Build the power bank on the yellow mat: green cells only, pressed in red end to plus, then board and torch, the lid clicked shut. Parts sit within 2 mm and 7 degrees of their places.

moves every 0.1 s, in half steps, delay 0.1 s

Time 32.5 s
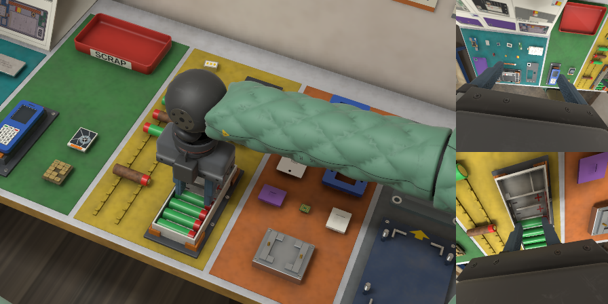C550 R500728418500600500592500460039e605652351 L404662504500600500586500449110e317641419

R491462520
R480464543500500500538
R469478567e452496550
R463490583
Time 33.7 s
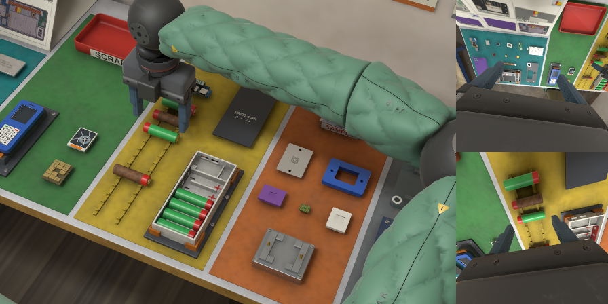C550 R484724455500600500591500460077e580653373 L404662504500600500586500449110e317641419

R500496498
hold
hold
hold
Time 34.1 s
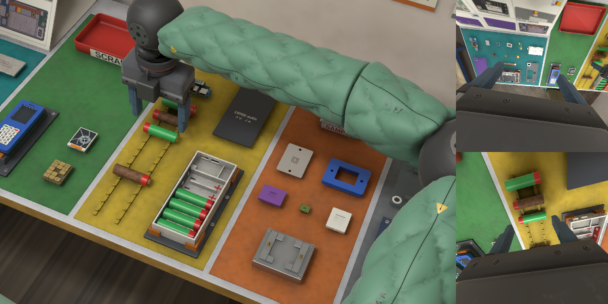C550 R484724455500600500591500460077e580653373 L404662504500600500586500449110e317641419

R502506496
R502514496
R502520498
R500522498
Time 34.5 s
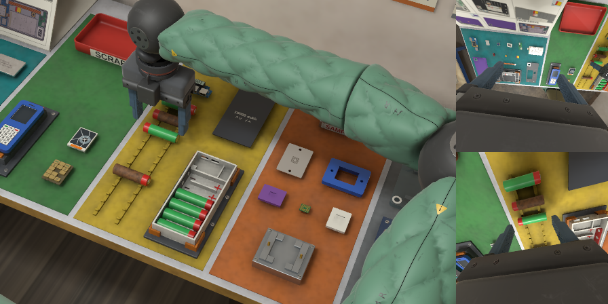C550 R484726455500600500591500460077e580654373 L404662504500600500586500449110e317641419

R500520498
R500514496500500500477
R502506496
hold
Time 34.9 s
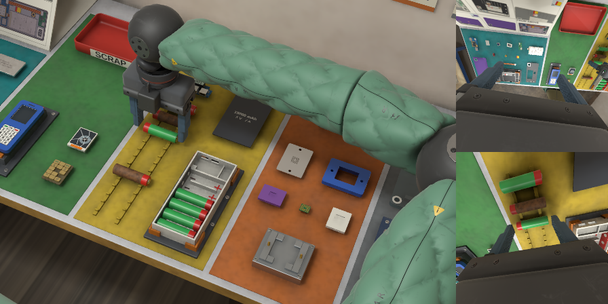C550 R484730455500600500591500459066e580656374 L404662504500600500586500449110e317641419

R500498498
R500496498
R500482498
R502464496500504502500
R504450488500524500500
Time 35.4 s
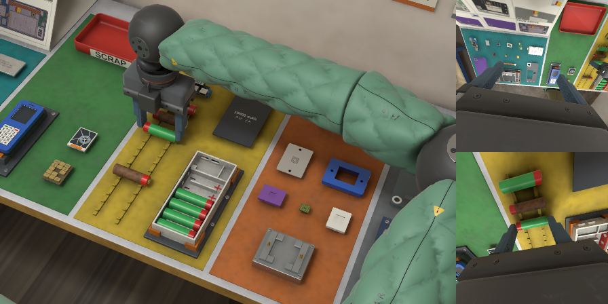C550 R484729455500600500591500460064e580656374 L404662504500600500586500449110e317641419

R509446480500548500500e499464488
R513462473500574500500e503462484
R517484469500588500500e507472484
R519496469500596500500e507474484
